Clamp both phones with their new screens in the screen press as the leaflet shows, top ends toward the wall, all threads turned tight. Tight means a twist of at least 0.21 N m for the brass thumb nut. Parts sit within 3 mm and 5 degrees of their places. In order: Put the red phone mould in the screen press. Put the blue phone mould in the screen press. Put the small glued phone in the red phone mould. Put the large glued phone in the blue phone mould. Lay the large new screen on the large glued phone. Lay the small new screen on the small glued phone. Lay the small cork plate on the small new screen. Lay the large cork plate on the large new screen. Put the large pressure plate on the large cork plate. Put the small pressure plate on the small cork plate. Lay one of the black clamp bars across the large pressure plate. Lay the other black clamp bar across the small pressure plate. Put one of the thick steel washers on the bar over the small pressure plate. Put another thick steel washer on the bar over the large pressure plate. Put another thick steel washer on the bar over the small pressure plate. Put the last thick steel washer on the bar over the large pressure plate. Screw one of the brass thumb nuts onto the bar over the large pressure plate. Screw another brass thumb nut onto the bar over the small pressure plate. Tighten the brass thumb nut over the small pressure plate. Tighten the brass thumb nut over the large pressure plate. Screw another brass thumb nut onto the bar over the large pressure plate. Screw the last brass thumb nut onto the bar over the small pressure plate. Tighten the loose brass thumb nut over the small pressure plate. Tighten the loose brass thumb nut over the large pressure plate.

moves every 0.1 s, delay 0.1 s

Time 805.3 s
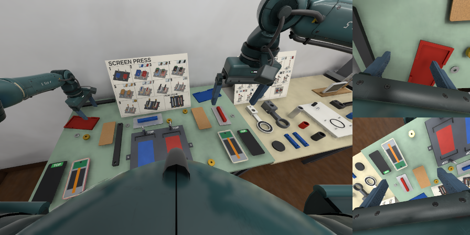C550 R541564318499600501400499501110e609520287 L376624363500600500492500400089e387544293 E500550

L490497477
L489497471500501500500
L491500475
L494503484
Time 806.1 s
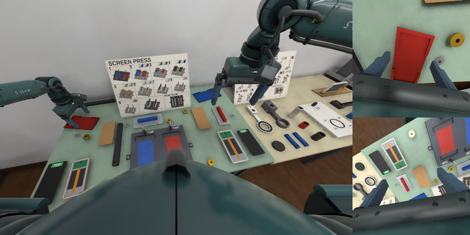C550 R541564318500600501400500501110e609520287 L371624350500600500491500400089e376540280 E500550

L495510502
L494515502
L495516501
L497514500
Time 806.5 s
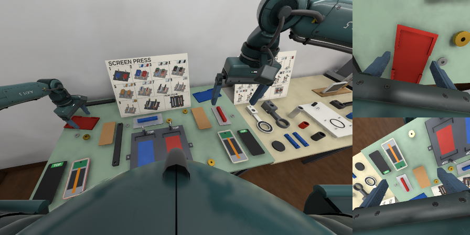C550 R541564318500600501400500501110e609520287 L369627351500600500491500400089e377542282 E500550

L499510500
hold
hold
L500500500
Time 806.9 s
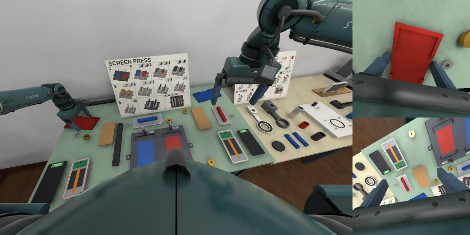C550 R541564318500600501400500501110e609520287 L369632350500600500491500400089e378545283 E500550

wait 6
L499500499500500500491
hold
L500500500
hold
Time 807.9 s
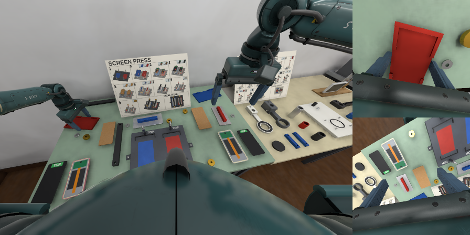C550 R541564318500600501400500501110e609520287 L368632350500600500491500400084e378545283 E500550

L503498499
L508495498500500500496
L515489495500503500500
L524483491500507500500e491483489
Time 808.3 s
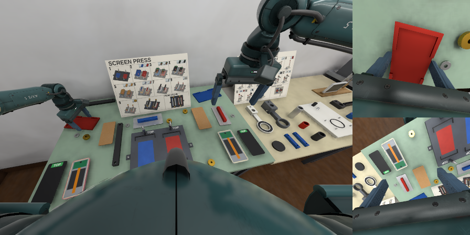C550 R541564318500600500400500501110e609520287 L370631350500600500491500400084e377544282 E500550

L529478489500510500500
L532477489500512500500
L527481491500511499500
L519487493499507499500
